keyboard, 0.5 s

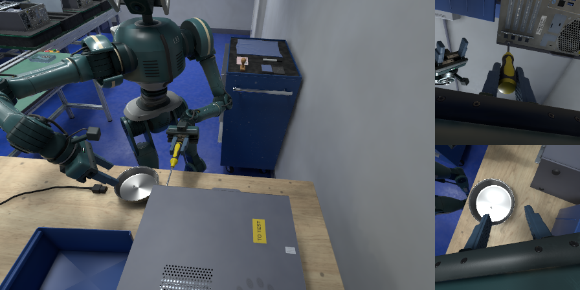R -279 492 409, 44 86 25, 50 0 -86, 57. L -114 526 539, -8 -9 -99, 100 -5 -8, 24. Camera 1576, 2 68 74, 100 -4 0

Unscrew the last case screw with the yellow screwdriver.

L> i5 j63 x24
